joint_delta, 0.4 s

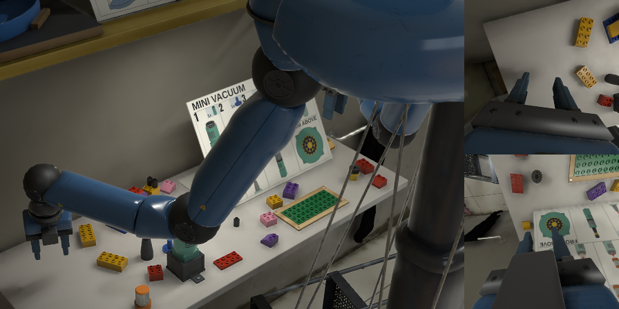R joints 27 16 97 4 -110 149, 488 -412 168, 8 3 -100, -8 100 2, 41. L joints 29 19 76 12 -87 127, 548 423 90, 24 -10 -97, -41 -91 -1, 49. Torso joints 717. Base. Camera -613 960 1132, 62 -57 -54, -66 -75 3

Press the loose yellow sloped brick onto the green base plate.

R572561334586646442500 L403499480516578603500
